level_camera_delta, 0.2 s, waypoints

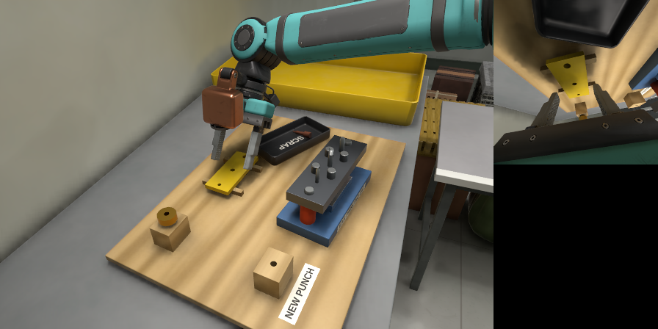R -54 415 573, -28 82 -50, 87 0 -48, 64. Camera 480, -4 60 80, 100 6 0

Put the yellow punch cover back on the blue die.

R500519500
